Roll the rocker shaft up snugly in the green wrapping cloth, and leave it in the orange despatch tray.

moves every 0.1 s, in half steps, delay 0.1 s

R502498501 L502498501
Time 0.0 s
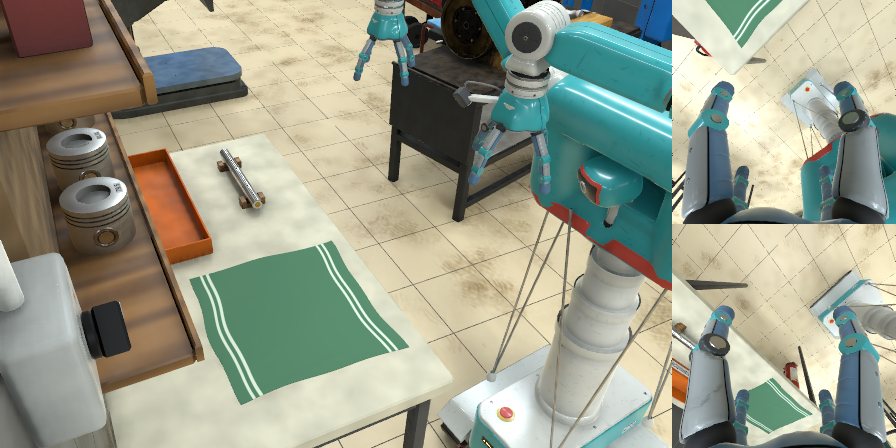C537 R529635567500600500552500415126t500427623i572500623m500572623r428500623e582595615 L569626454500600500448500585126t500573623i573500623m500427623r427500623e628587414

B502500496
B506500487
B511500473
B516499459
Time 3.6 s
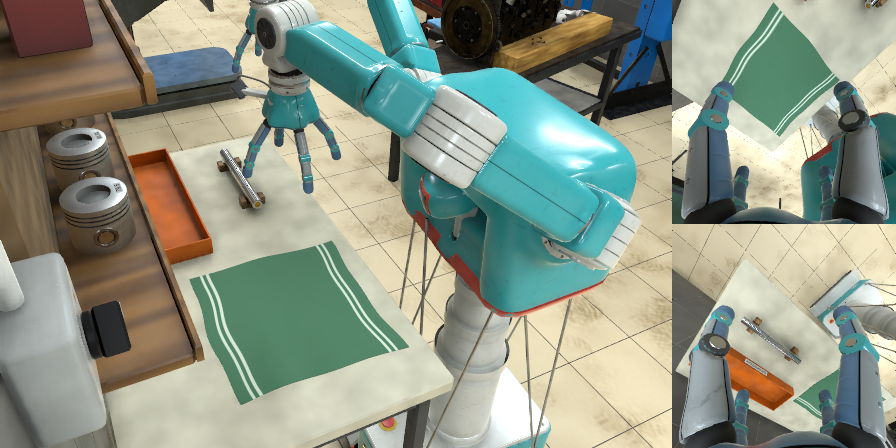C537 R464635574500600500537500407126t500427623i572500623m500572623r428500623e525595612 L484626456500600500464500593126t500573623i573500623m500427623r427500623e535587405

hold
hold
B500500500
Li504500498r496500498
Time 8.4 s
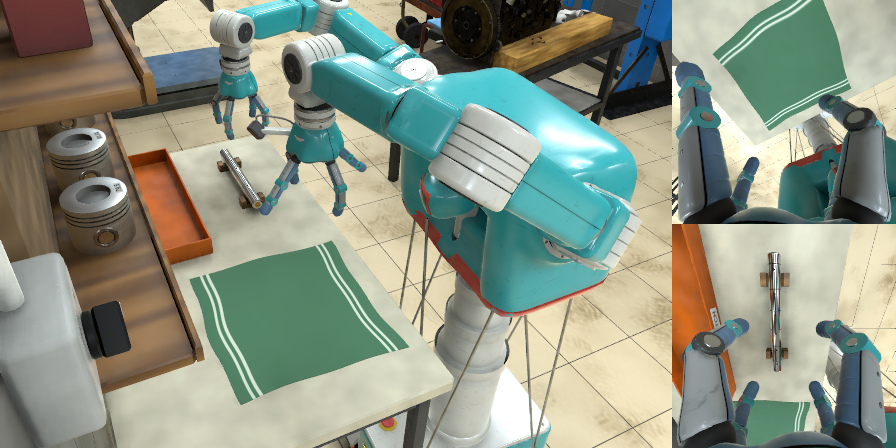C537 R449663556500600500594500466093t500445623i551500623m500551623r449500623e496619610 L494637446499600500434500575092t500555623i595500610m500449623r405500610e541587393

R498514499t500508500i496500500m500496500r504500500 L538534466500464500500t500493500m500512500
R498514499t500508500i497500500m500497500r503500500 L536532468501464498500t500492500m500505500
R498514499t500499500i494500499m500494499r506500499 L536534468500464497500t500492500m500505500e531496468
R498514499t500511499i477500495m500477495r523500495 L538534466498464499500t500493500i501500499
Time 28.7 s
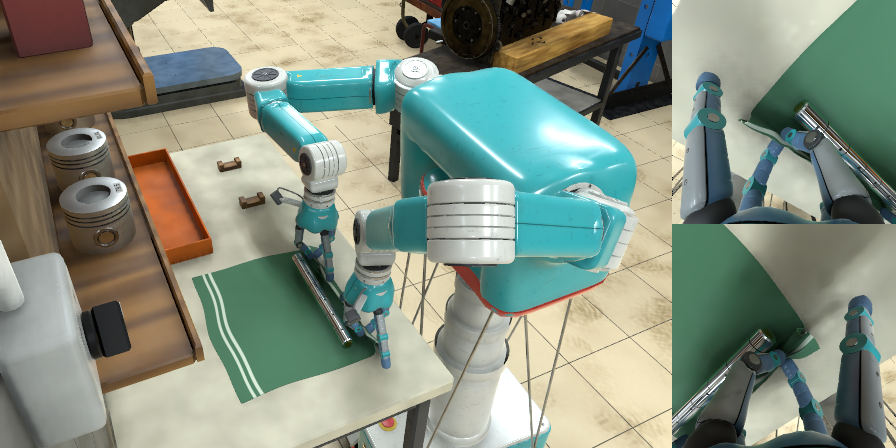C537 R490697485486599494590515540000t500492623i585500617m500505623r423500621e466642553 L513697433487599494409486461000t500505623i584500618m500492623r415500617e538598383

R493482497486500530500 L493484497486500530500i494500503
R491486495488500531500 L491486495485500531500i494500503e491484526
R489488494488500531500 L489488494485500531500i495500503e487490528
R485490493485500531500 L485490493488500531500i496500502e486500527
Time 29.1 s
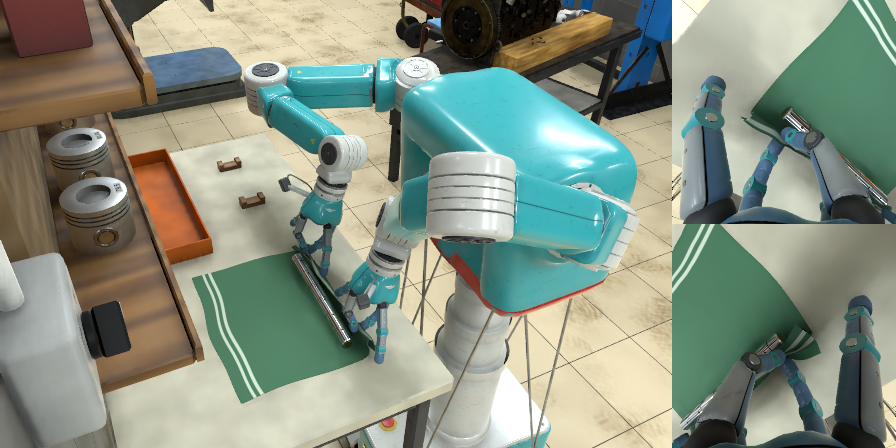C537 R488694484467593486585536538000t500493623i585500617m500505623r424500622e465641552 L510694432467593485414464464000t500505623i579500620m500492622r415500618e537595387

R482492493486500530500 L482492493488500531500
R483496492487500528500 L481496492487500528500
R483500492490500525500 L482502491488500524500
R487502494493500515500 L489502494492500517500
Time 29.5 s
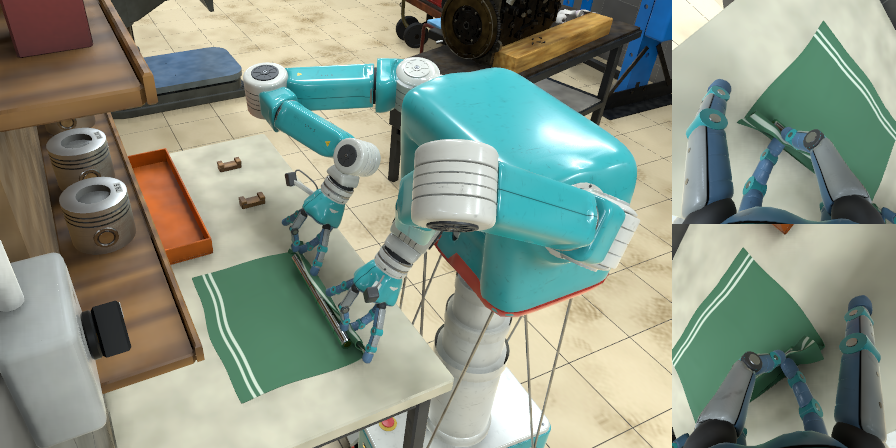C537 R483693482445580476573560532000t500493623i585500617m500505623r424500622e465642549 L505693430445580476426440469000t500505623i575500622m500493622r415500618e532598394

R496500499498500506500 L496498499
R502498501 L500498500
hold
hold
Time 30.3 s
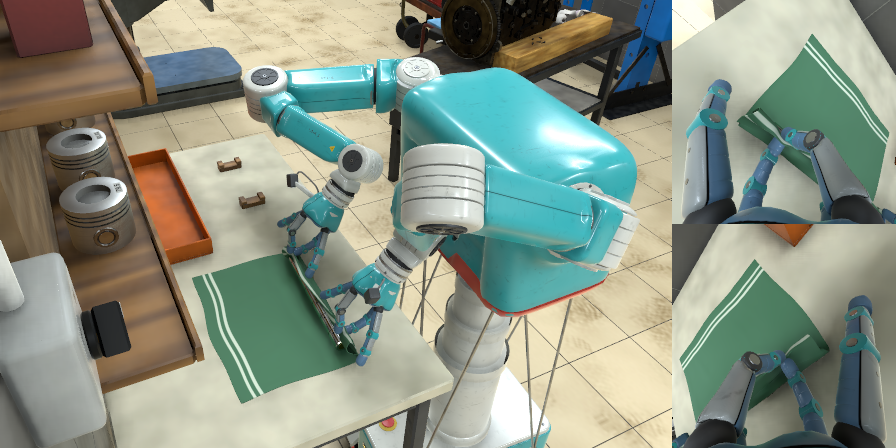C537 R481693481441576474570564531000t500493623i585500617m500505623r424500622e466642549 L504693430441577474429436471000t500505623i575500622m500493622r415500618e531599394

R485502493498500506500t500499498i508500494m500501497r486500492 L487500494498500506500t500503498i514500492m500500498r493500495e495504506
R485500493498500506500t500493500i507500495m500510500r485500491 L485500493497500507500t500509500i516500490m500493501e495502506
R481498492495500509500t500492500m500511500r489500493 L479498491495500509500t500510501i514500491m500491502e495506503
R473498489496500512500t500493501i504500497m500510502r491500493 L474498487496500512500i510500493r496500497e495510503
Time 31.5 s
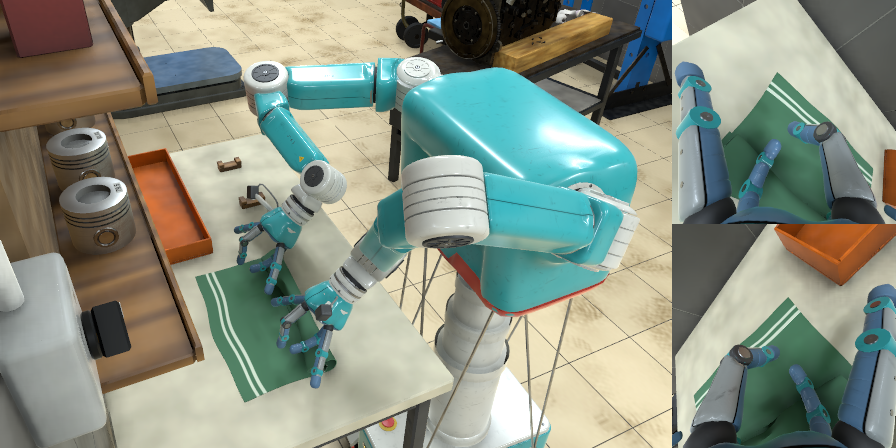C537 R458693472433568471562574527022t500484623i596500608m500519625r404500609e465641551 L481693420433568471437427474017t500515623i595500610m500484623r404500609e532601391

R481454523503500497500m500498499 L488468537m500496501e495482532
R487460548503500490500m500495498 L502482574m500504499e477492561
R486464561506500487500m500494498 L505492592499500502500m500507498e469504573
R487466564506500487500 L507494593e472508575
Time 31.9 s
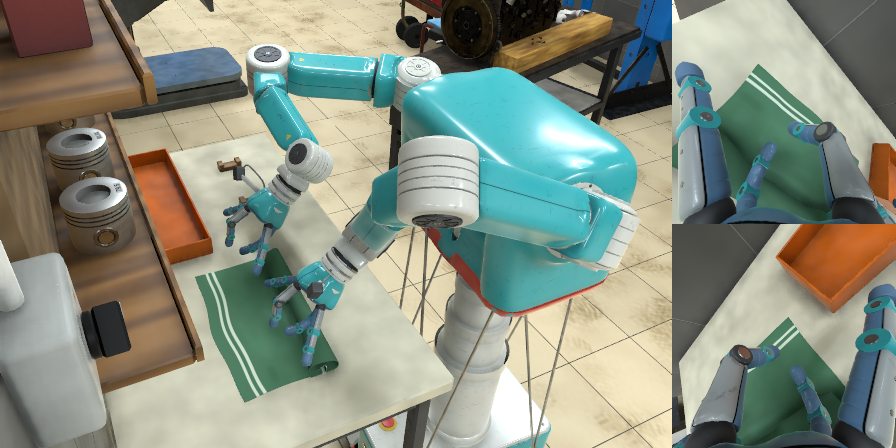C537 R453684480437573473566569529020t500484623i596500608m500517623r404500608e466632562 L479688433432567471438426474021t500515623i595500610m500481624r404500609e529599401

R488466565506500487500 L510496593e475510578
R486468568507500485500 L514498588e480510572
R477466569508500481500 L528502564
R470468569509500479500 L541506538
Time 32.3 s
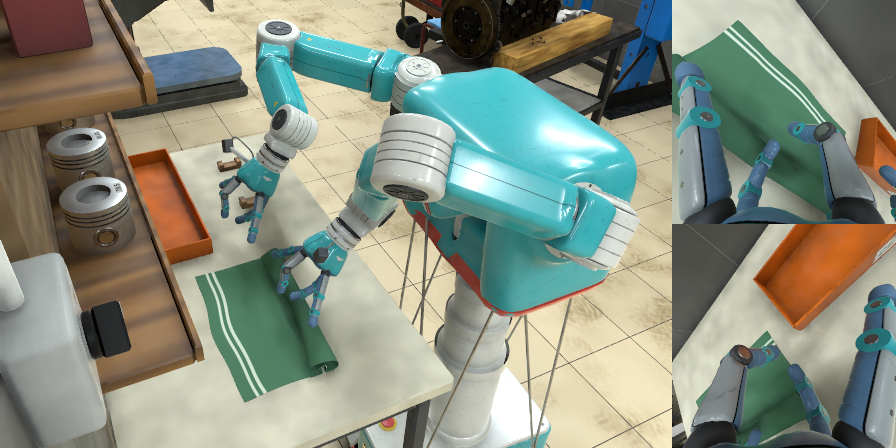C537 R451678493444580476573561532018t500484623i596500608m500516623r404500608e470626574 L481688449432567471438426474018t500515623i595500610m500484623r404500609e525600414

R475472557508500483500 L539504521
R483480540506500489500 L528502513
R491488521502500494500 L516500505
hold
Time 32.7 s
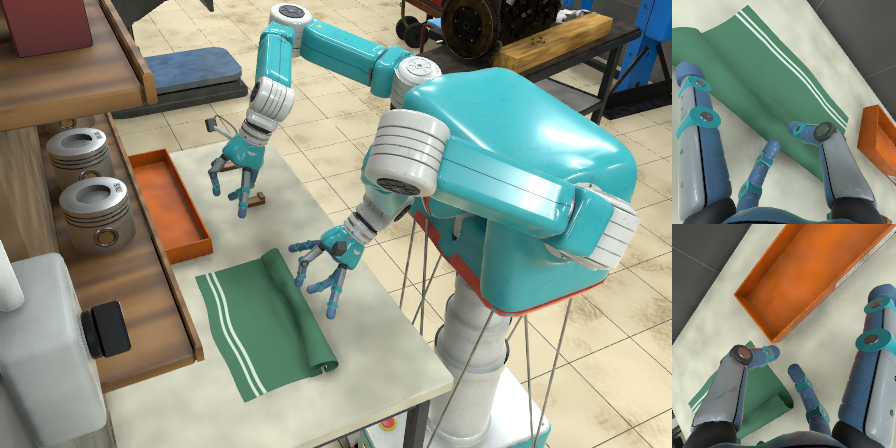C537 R446674504454586480579550535018t500484623i596500608m500515623r404500608e476621587 L489690454432567471438426474017t500515623i595500610m500484623r404500609e524601419

hold
hold
Rt500498502i499500501m500503501r501500501
Rt500484505i493500505m500516504r506500505
Rt500466505i485500510m500537505r514500510
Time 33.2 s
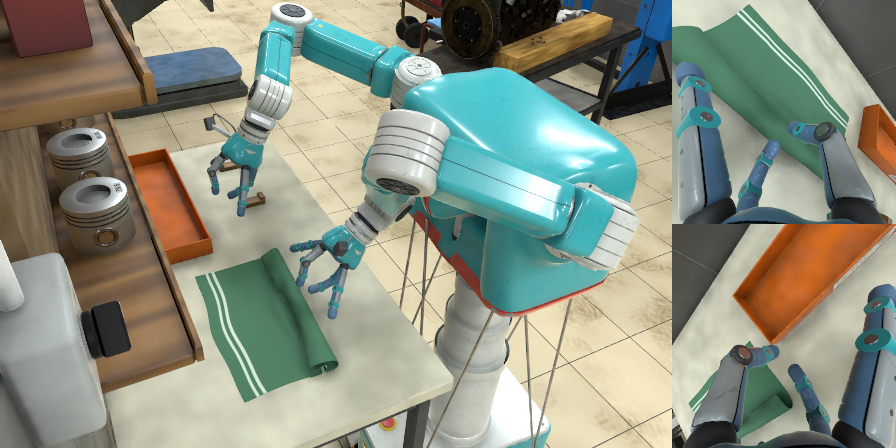C537 R446674504454586480579550535021t500483624i596500609m500517624r405500609e476621587 L489690454432567471438426474017t500515623i595500610m500484623r404500609e524601419

Rt500455500i480500512m500549500r520500512
Rt500460496i483500510m500542496r518500510
Rt500475495
hold
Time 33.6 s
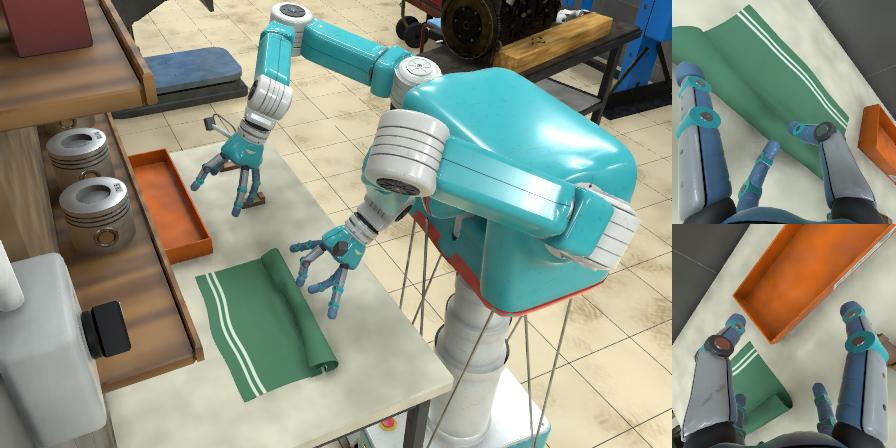C537 R446674504454586480579550535118t500434626i576500621m500566626r424500621e476621587 L489690454432567471438426474017t500515623i595500610m500484623r404500609e524601419

Rt500496498
hold
R500498500500504497500t500508499i491500500m500493499r510500500 L498508499
R498498499498508496500t500513500i488500500m500489499r513500500 L493524497500502500500e492518507
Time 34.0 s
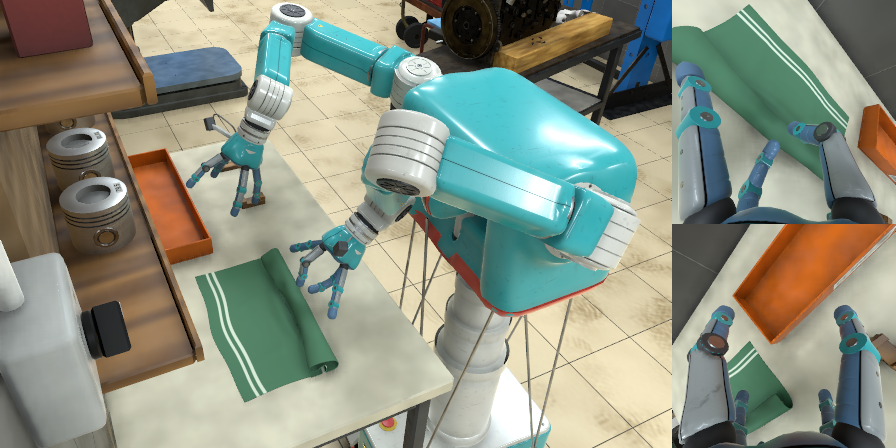C537 R446674504454587480579550535126t500428623i573500623m500572624r428500623e476621587 L488690454432567471438426474017t500515623i595500610m500484623r404500609e524601419

R497500497498514493500t500512500i489500500m500489500r512500500 L482526493500504500500
R494500498496522489500t500508500i490500500m500490500r509500500 L475510490
R491498495494526488500t500506500i496500500m500495500r505500500 L463496483
R491500495493528487500i496500500m500496500r504500500 L448492478
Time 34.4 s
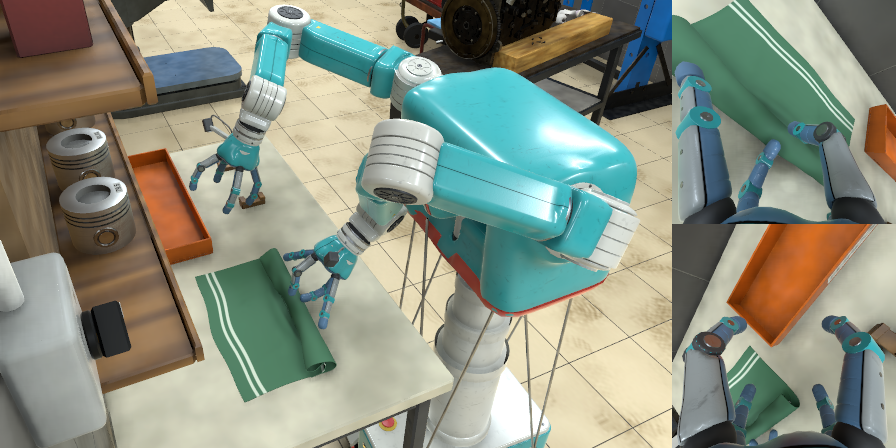C537 R445674504458589483586545522102t500442623i558500623m500558623r443500623e475621584 L484694452431567472438426475016t500515623i595500610m500486622r404500609e523604419

R491502495493528487500t500496500i496500500m500497500r504500500 L442494476e501502480
R490502497493528487500t500501501i487500500m500488500r513500500 L442498473m500495503e501502483
R493500497494528485500t500501500i499500500m500499500r501500500 L443500475m500494503
R493500497496530486500t500507500i492500500m500492500r507500500 L443502475m500492504
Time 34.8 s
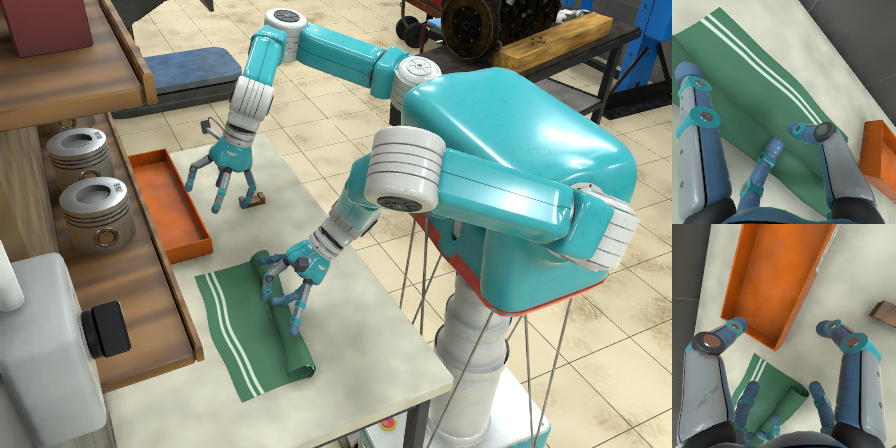C537 R442675503464592487593536501094t500443624i550500623m500551623r451500623e473622581 L471693447431567472438426475011t500515623i595500610m500490621r404500609e523604414

R488500496494530488500t500501500i505500500m500505500r494500500 L442506473m500490504
R488502496493528487500 L442510473m500488505e493520492
R491500495493526487500t500498500 L455510479m500487505
R493500497494526488500 L473510486m500487504
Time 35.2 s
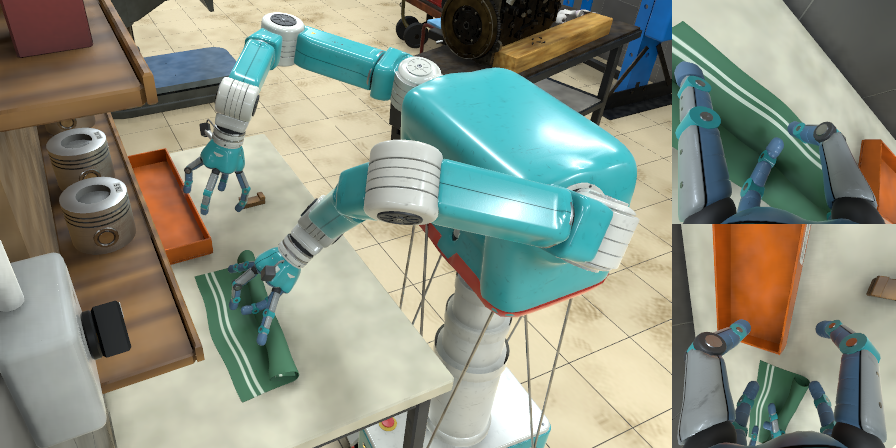C537 R440676502472595490594525478095t500446624i553500624m500553624r447500623e472623578 L458693442432567472438426475012t500515623i595500610m500489622r404500609e522607411

R494500498496522489500 L485498490m500487503
R496500499496516492500 L491476495
R498498499498510496500 L504468501
L527476511m500501500
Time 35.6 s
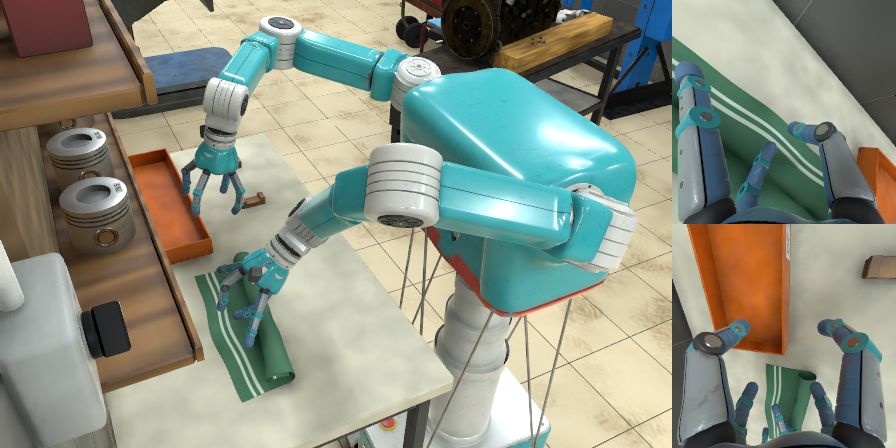C537 R439676501478597490591517463096t500445624i554500624m500555624r446500623e471624576 L455690440432568472437426475024t500515623i595500610m500477625r404500609e523606409

L548490521m500506498e507478511
L563498528m500507498e505482517
L564502526m500506498e502490517
L550504520m500503499e500496513
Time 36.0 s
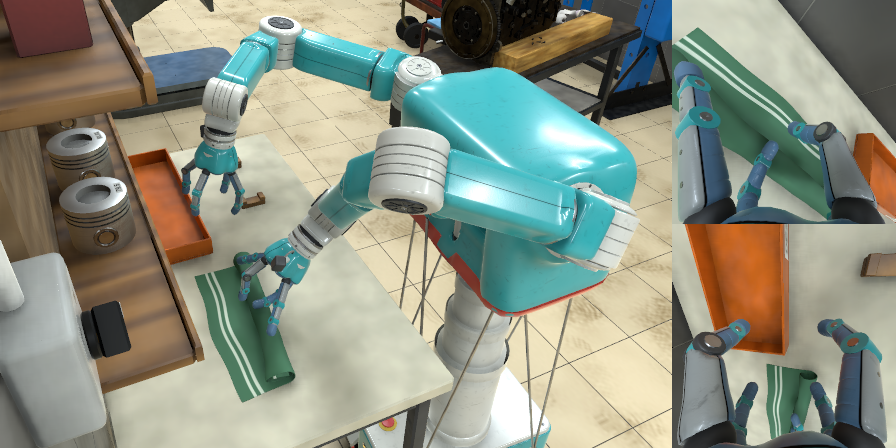C537 R439676501478597491591517463096t500445624i554500624m500555624r446500623e471624576 L466689444431567472438426475019t500515623i595500610m500482624r404500609e524603411

L531502512e500498510
L513500506
hold
L502496501
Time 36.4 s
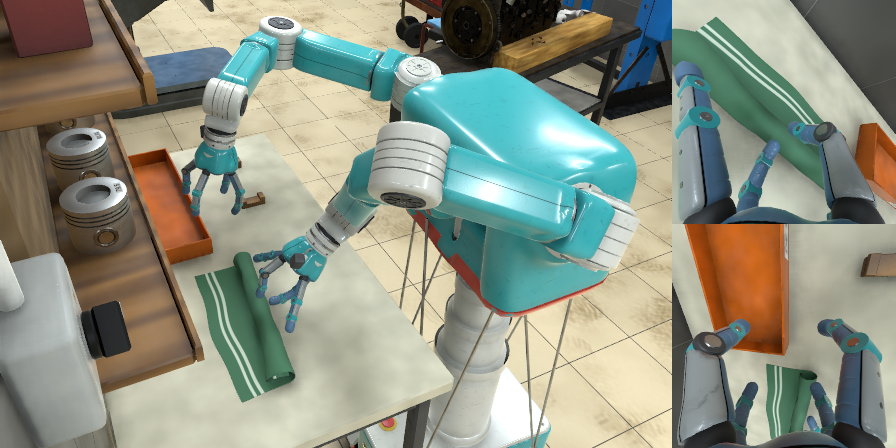C537 R439676501478597491591517463096t500445624i554500624m500555624r446500623e471624576 L471690446431567472438426475017t500515623i595500609m500484623r404500609e524602413

hold
L499498507
L497498516500504500500
L495498522500506500500
L494496523
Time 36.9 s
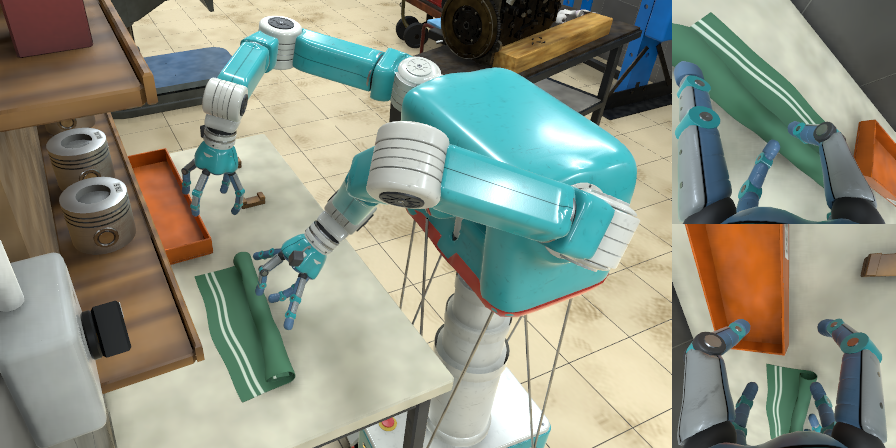C537 R439676501478597491591518463096t500445624i554500624m500555624r446500623e471624576 L470690449431567473437426477017t500515623i595500609m500484623r404500609e524603415

L496506517500502500500
L499524507500502500500
L493526497
L478508490
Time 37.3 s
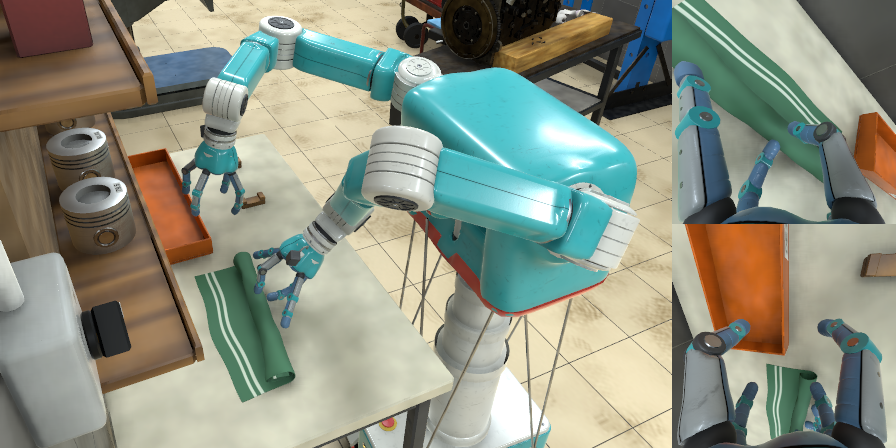C537 R439676501478597491591518463096t500445624i554500624m500555624r446500623e471624576 L469694451431567474437426477017t500515623i595500609m500484623r404500609e522607416

L464494487e499502494
L455494482e499502494
L453496482
L455498482
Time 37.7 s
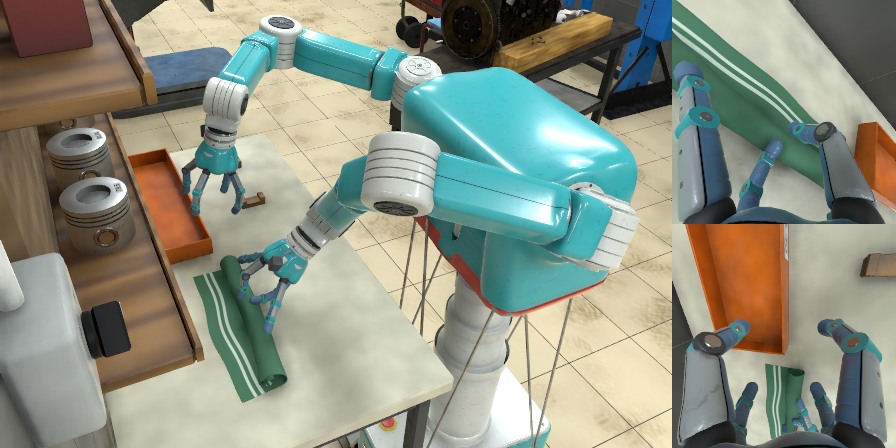C537 R439676501478597491591518463096t500445624i554500624m500555624r446500623e471624576 L461693448430567474437426477012t500515623i595500609m500489621r404500609e522607415

R500498500 L455500482m500493504
L451502481m500491505
L457504483m500489505
L472506490m500487505e495514503
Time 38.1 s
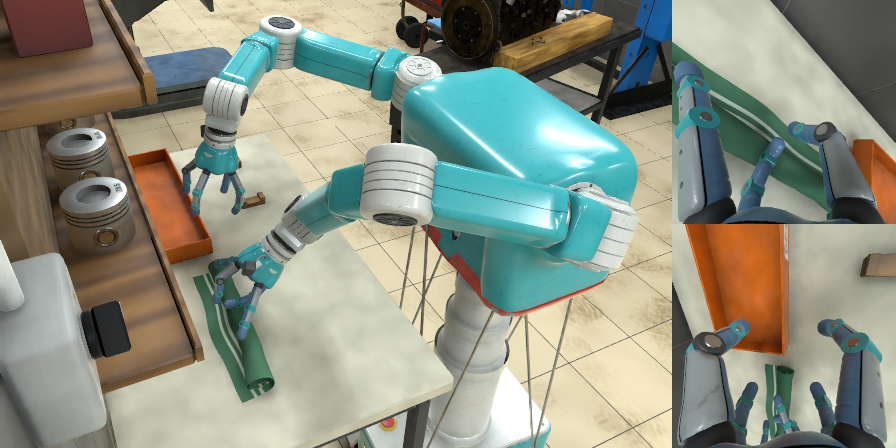C537 R439676501478597491591518463096t500445624i554500624m500555624r446500623e471624576 L451692445431567474437426477009t500515623i595500609m500492621r404500609e521610413

L484496495m500485505e500500503
L491474498m500484506e506486499
L507468498m500484505e508478496
L526480493m500493502
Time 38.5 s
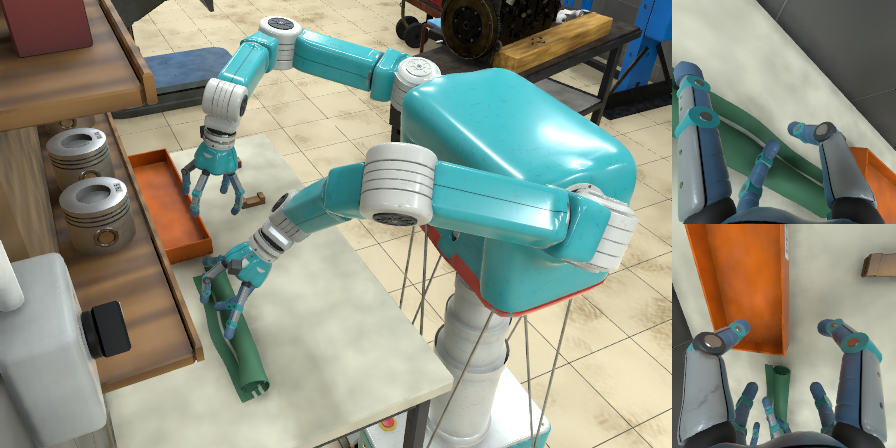C537 R439676501478597491591517463096t500445624i554500624m500555624r446500623e471624576 L448688443431567474436426477023t500515623i595500609m500479626r404500609e522608413

L546496494m500504498
L561506501m500508497
L561506508
L547504512e503490505
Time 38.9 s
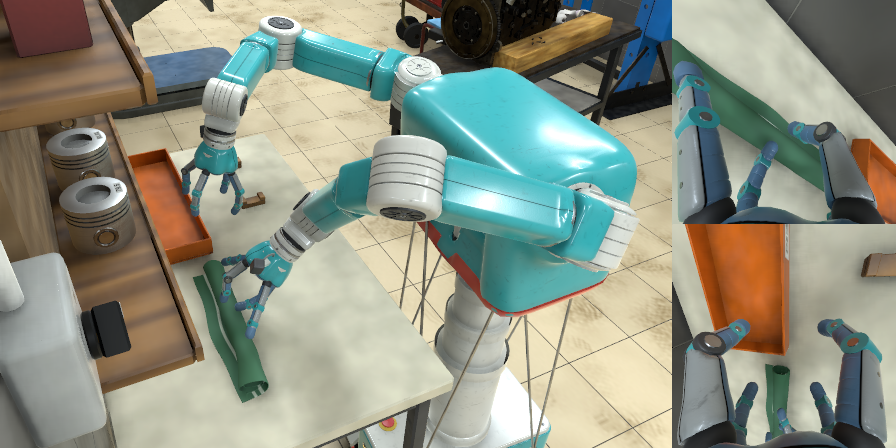C537 R439676501478597491591517463096t500445624i554500624m500555624r446500623e471624576 L458689442431567474437426477019t500515623i595500609m500482624r404500609e523605410

L530502511
hold
hold
hold
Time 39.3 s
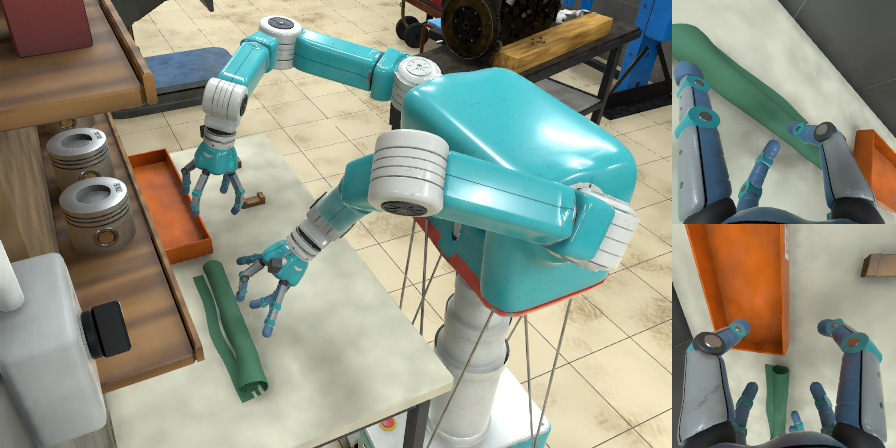C537 R439676501478597491591517463096t500445624i554500624m500555624r446500623e471624576 L463690444430567474437426477017t500515623i595500609m500484623r404500609e524604411

L494498498500498500500
L487498494500496500500
L485498493500496500500
L487500494
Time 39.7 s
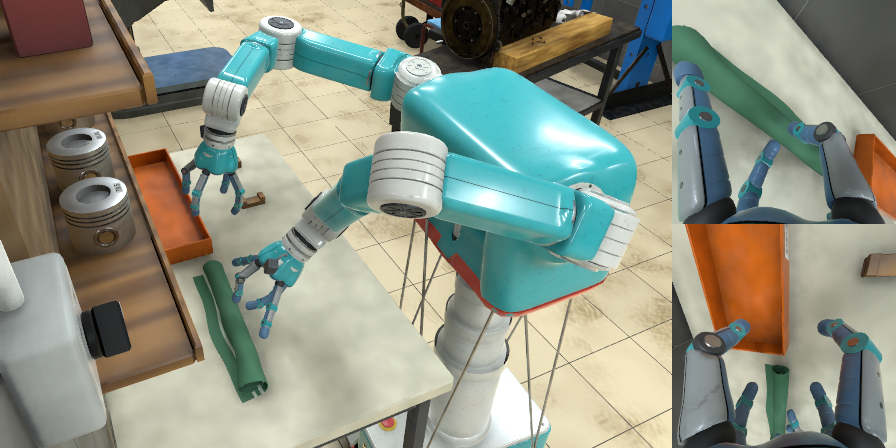C537 R439676501478597491591518463096t500445624i554500624m500555624r446500623e471624576 L461690443431567473437426476017t500515623i595500609m500484623r404500609e523604411

L493514497500498500500
L497528497
L485518493
L472500487e496510502
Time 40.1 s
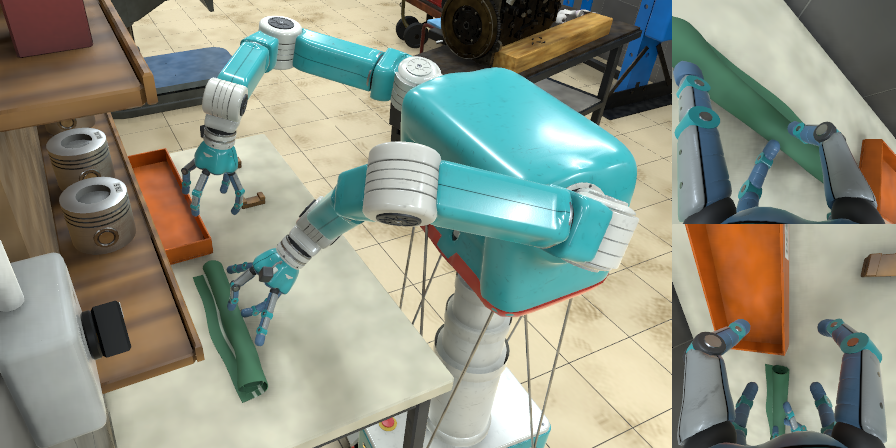C537 R439676501478597491591518463096t500445624i554500624m500555624r446500623e471624576 L459694442432567472437426475017t500515623i595500609m500484623r404500609e522608411

L460492483e497508500
L455494482e497510497
L454498481e497514495
L455500482m500494503e494518498
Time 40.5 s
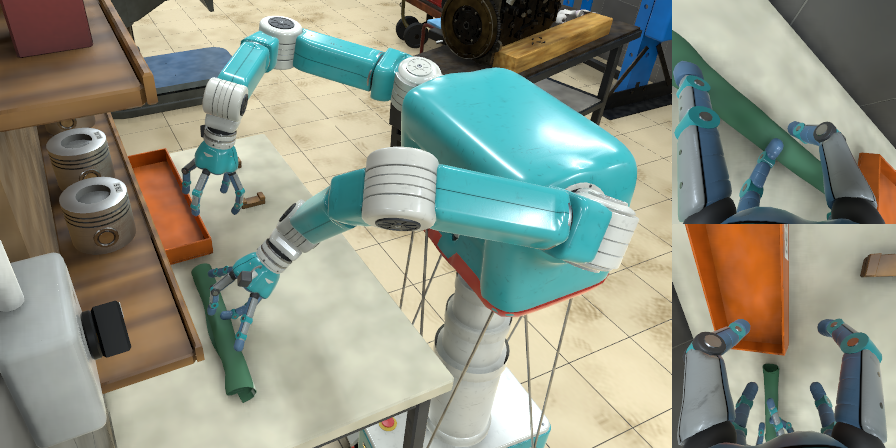C537 R439676501478597491591518463096t500445624i554500624m500555624r446500623e471624576 L448693438431567472437426475011t500515623i595500609m500491620r404500609e521610410

L455502482m500491504e493522499
L455502479m500489505e492524501
L466506485m500487506
L478504490m500486506
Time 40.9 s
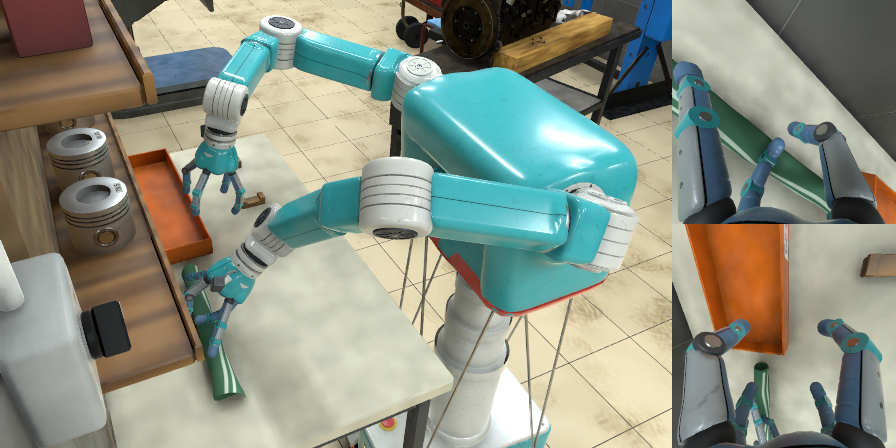C537 R439676501478597491591518463096t500445624i554500624m500555624r446500623e471624576 L440692435431567472437426475010t500515623i595500609m500492620r404500609e520613410

L489486494m500485506
R501498498 L497468495m500485505
R501498483 L511466486m500488503
R502498466500500497500 L529474474m500498500
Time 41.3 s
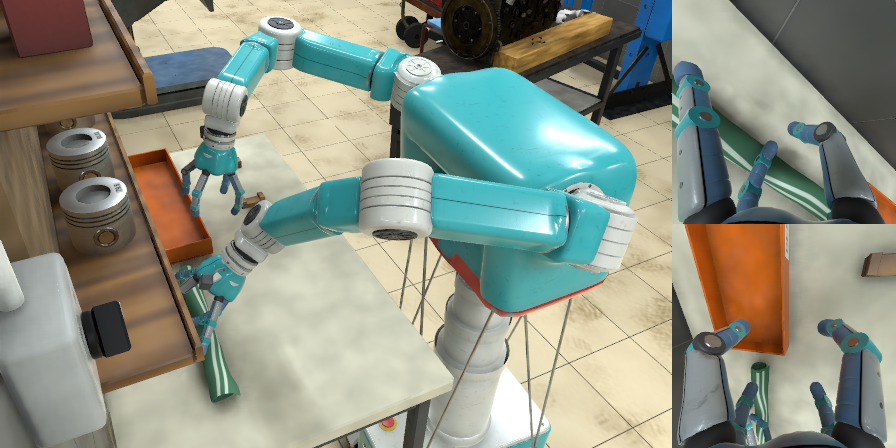C537 R439677500478597491591517463096t500445624i554500624m500555624r446500623e471624575 L437688433432568472437426475023t500515623i595500609m500479626r404500609e521613410

R501500444501502496500e486498445 L547478458501500498500m500506498e526460459
R500502430503502497500 L560478445m500508497e534454448
R502502422503502497500 L566474438501500496500e542454439
R501504419503502497500 L567472436501500496500e546458437
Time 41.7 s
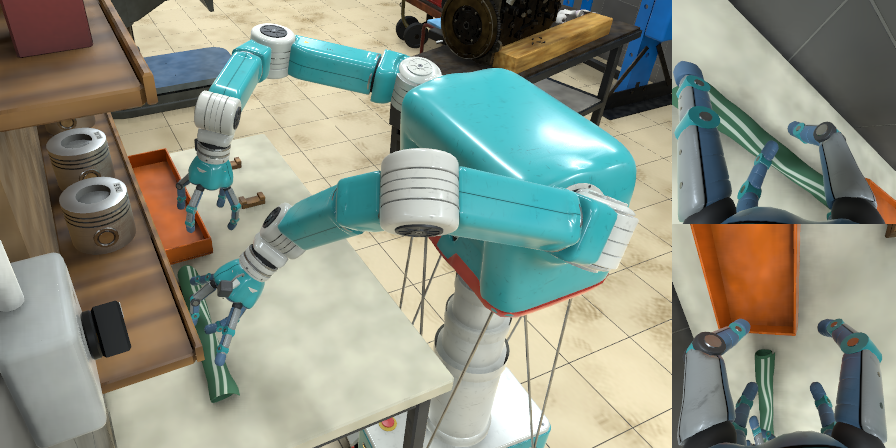C537 R439677487481598492592515463096t500445624i554500624m500555624r446500623e468624564 L448684423432568473436427475019t500515623i595500609m500483624r404500609e526604401

R504506416501502496500 L569474437501500496500e553460438
R508506417500502497500 L569476437501500496500e556466440
R516508417501502498500 L570478439502500494500e561470441
R524510416 L570478439502500494500
